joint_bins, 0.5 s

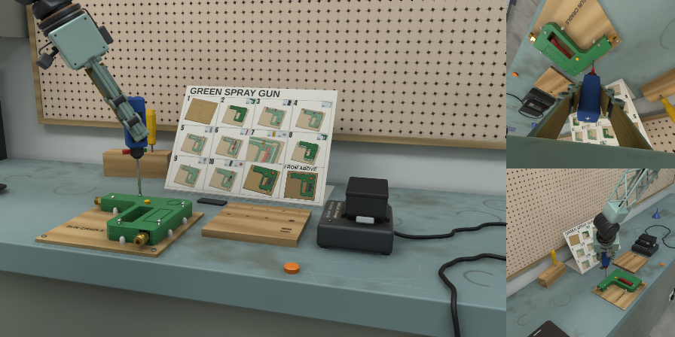R joints -19 38 111 -59 33 120, 819 108 197, 33 -38 -86, 76 65 0, 41. Torso joints 164. Camera -65 -394 349, 94 25 -24, 26 -97 1

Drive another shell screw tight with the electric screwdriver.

129 124 132 122 122 121 46 128
